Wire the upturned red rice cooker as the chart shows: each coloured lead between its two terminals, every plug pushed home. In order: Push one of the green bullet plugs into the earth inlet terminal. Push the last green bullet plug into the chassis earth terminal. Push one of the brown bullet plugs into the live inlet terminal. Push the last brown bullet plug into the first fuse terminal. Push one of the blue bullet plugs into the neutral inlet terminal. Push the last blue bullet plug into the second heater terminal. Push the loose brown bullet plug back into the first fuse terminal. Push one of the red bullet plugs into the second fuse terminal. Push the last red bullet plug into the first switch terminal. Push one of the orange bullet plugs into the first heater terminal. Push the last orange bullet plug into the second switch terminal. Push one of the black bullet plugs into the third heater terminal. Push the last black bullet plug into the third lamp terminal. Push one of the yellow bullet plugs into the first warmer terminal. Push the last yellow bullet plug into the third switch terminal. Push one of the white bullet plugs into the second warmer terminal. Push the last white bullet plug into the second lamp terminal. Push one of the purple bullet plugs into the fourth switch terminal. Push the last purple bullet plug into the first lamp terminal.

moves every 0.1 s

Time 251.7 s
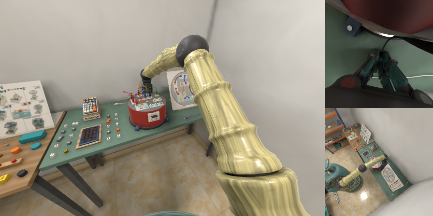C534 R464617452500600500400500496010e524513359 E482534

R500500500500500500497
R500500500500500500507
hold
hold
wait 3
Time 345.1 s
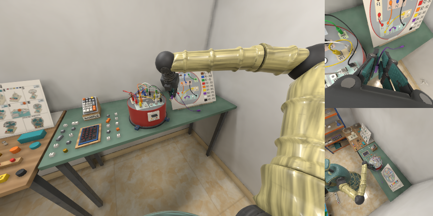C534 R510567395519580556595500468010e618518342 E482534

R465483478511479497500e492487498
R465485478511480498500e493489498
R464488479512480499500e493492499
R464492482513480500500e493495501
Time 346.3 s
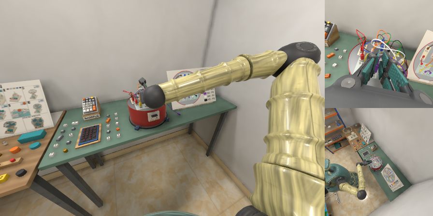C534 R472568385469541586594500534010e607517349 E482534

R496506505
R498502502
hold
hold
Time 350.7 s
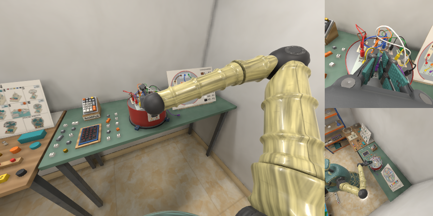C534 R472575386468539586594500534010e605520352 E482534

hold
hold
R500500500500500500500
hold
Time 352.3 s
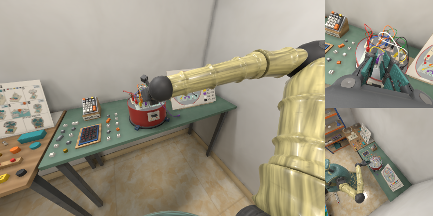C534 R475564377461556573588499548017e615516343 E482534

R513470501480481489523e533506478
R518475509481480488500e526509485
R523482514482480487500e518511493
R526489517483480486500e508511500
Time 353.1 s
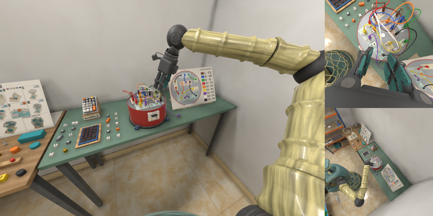C534 R494554388470594518550500587040e624521340 E482534

R527506518490481480500
R527510518491480479500
R527515517493480479500e480498514
R529525516497477485500e496511510
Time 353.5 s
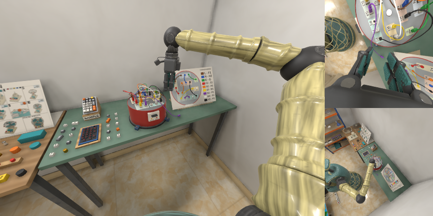C534 R507559397498600500519501598040e616520345 E482534

R532535515500473493500e513523504
R529544511500471498500e521529501
R520549506500471500500e520530501
R511553501500471500500e515528502
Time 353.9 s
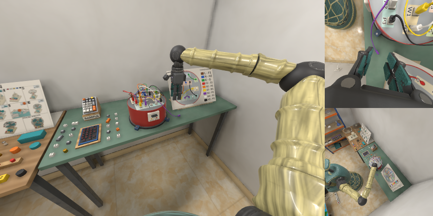C534 R518579401501600500476500597040e623531346 E482534

R507554497500471500500e511526503
R504550496500474500500e509523503
R502543497500478500500e507520503
R501534497500486500500e504514502
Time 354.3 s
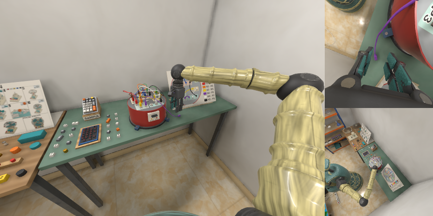C534 R519600400501600500443501582040e627541348 E482534

R500524498e502511502
R499513499501499500500e501506501
hold
hold
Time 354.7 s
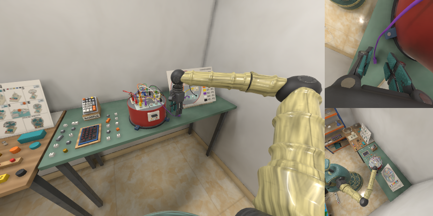C534 R519604400501600501441500581040e628544348 E482534

R500499499
hold
hold
hold
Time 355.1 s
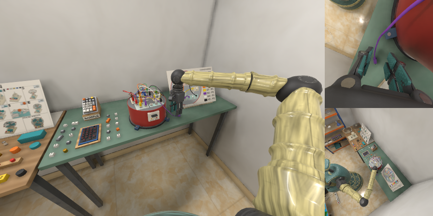C534 R519604400501600501441500581040e628544348 E482534

R500500500
hold
hold
R500499499
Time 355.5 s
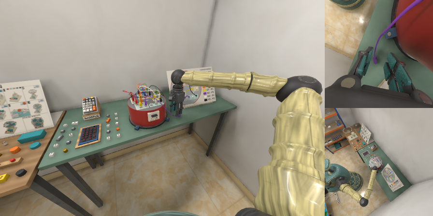C534 R520604400501600501441500581040e628544348 E482534

R500500498500498500500
R501502497499494500500
R502503497499490500500
R502503496500489501500
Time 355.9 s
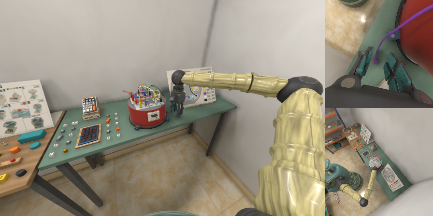C534 R520605399501600500433500574040e629544347 E482534

R502503496500489501500
R503503496499489500500
R503504497499489500500
R502504497500490500481
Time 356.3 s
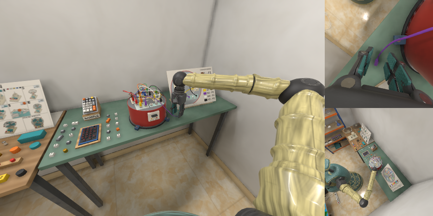C534 R522607397500600500421500562040e630546346 E482534

R501504497500493500500
R500505498
R499505499
R499505500
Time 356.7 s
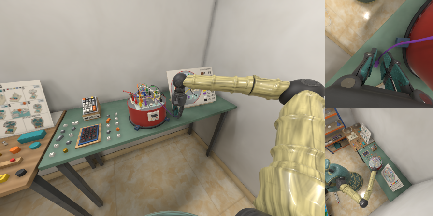C534 R522609397500600500419500558021e631546346 E482534

R500506500e501506501
R500506500
R500505500
R499504500
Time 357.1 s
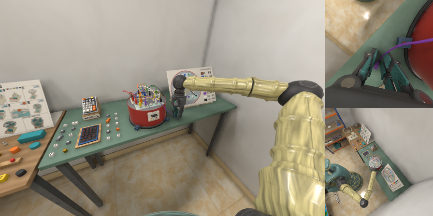C534 R522612397500600500419501559021e631548347 E482534

R499505499
R500506499
R500505500
R500504500
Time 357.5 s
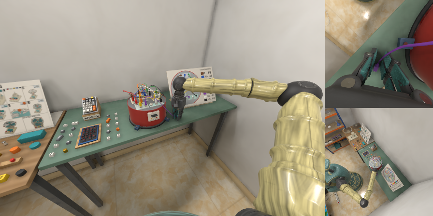C534 R522614397500600500419500559021e631549347 E482534

R500503499
R500502499
R499502500
R499502500
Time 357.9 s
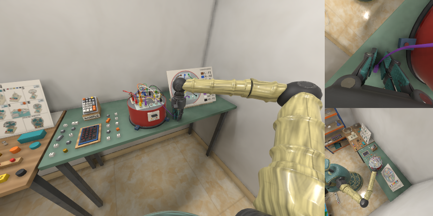C534 R522615397500600500419500559021e631549347 E482534

R500502500
R500500500
hold
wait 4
R500500499500500500487
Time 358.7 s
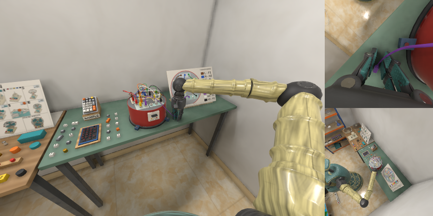C534 R522615397500600500419500559021e631549347 E482534

hold
R499499500
R499499500
hold
hold
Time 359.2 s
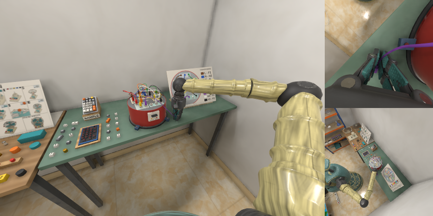C534 R522615397500600500419500559010e631549347 E482534

hold
hold
R500483500500501500500
R499466501499504501500
R498454503498512502500e500487496
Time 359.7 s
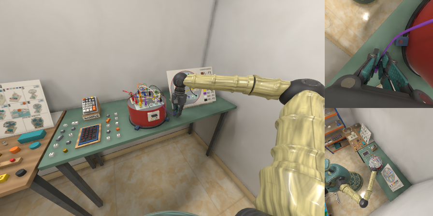C534 R522608397499600499421500561010e631546346 E482534

R497451506496521504500e498487497
R498454508495526505500e499487496
R498458509495528506500e501489495
R499460509496529507500e503492494
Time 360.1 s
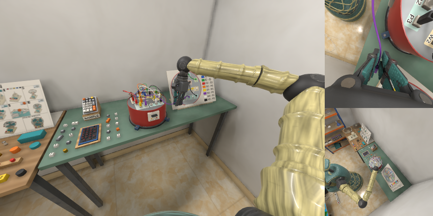C534 R521586401489599494452500588010e631541344 E482534

R499461509497529507500
R500461508498529507500
R499460508498528508500
R497461505499528508500
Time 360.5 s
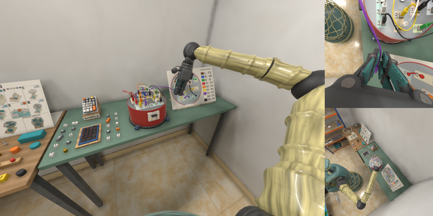C534 R521569404475597498493500600010e633537341 E482534

R494461503501529509500e506492490
R489464498502528510500e508494489
R484466493503527511500e508493488
R479469488505527512500e509493487
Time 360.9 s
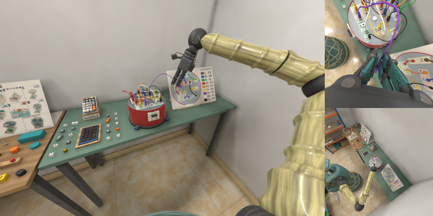C534 R515554402463592514534500594010e636533336 E482534

R476475484506526513500
R474480481508525514500
R472485479510525513500
R470488477511525512500e500487492
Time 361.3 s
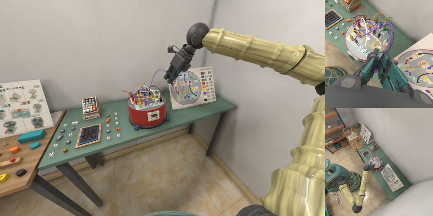C534 R504546394456581540567499574010e639529330 E482534

R468493478512525512500e492482497
R464505482514523511500e484479504
R460518487516519511500e475479512
R463531495518514511500e472488519
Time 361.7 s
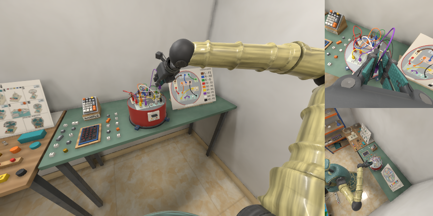C534 R489550387461561569587500549010e632520332 E482534

R469539501518510510500e472498525
R478539504514506507500e475506526
R484536505511504505500
R491526504507502503500
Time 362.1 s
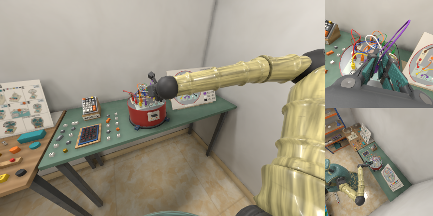C534 R480565389463543582591500541010e621521342 E482534

R495519502504501502500
R498509501
hold
hold
hold
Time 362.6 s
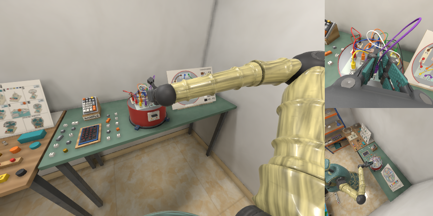C534 R479569389463541583591500541010e619523345 E482534

hold
hold
R499505504
R498510507
R498512505
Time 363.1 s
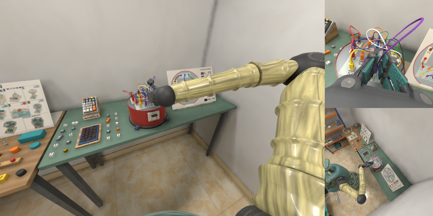C534 R479572391463541583591500541010e618524346 E482534

R500509501
R500506498
R500506498500500500495
R500507498499500499495
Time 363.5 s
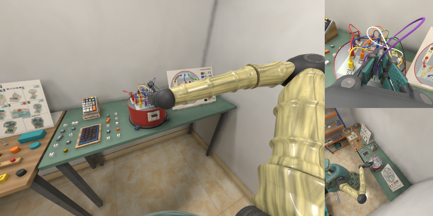C534 R479573391462540584591500541010e618525347 E482534

R500508498499500499495
R500509498
R500510498
R500507498
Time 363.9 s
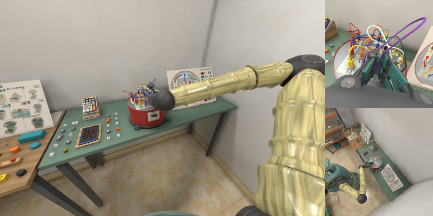C534 R479575391463539584591500541009e618526348 E482534

R500508499
R500505499
R500503499
hold
hold
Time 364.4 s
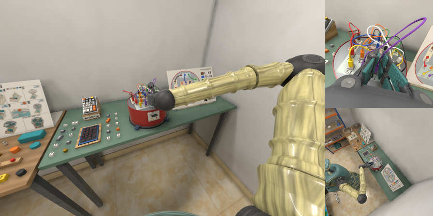C534 R479575391462539584591500541009e618526348 E482534

R500500500500500500500
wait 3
R500500500500500500510
R500500500500500500507
hold
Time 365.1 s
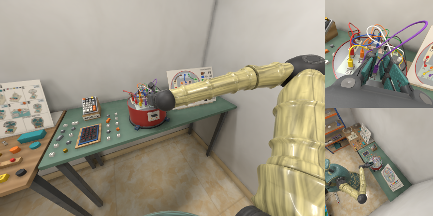C534 R479575391462539584591501541017e618526347 E482534

hold
R501497494499500499500
R506492483
R511483472497500499500
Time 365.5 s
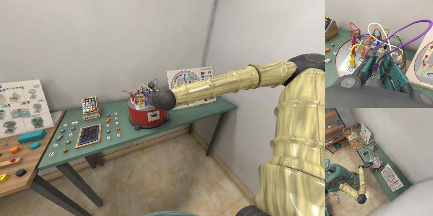C534 R480573388463540584591500541016e619525346 E482534

R514472467491500496500
R512462472485500493500
R504451489482500492500e503471477
R497445505481500492540e492472486
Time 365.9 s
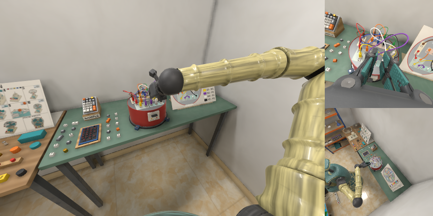C534 R485558378467557575591500541016e624515336 E482534

R494443513480500492540e482472493
R493444512481500492540e477473497
R493450511483500493500e475477500
R495460510486500494500e477482502
